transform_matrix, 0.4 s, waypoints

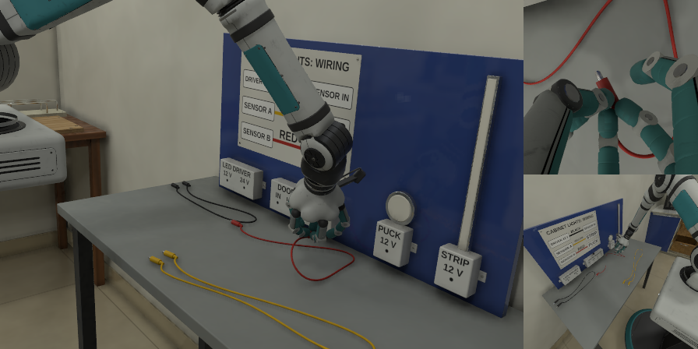R 615 -227 891, 36 40 -84, -78 -36 -51, 5, tips 0 -9 144, 37 -11 147, 8 8 145, -8 7 144, -27 -8 146. Base. Camera -113 -912 1301, 62 73 -29, 77 -64 5
matrix: 0.507 -0.785 0.357 0.615 -0.841 -0.359 0.405 -0.227 -0.189 -0.505 -0.842 0.891; gripper: 0.005; thumb: 0.000 -0.009 0.144; index: 0.037 -0.011 0.147; middle: 0.008 0.008 0.145; ring: -0.008 0.007 0.144; little: -0.027 -0.008 0.146
base: 0.000 0.000 0.000

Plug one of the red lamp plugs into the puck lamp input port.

matrix: 0.126 -0.864 0.488 0.631 -0.963 0.012 0.270 -0.308 -0.239 -0.504 -0.830 0.890; gripper: 0.000; thumb: 0.000 -0.008 0.144; middle: 0.005 0.007 0.143; ring: -0.005 0.007 0.142
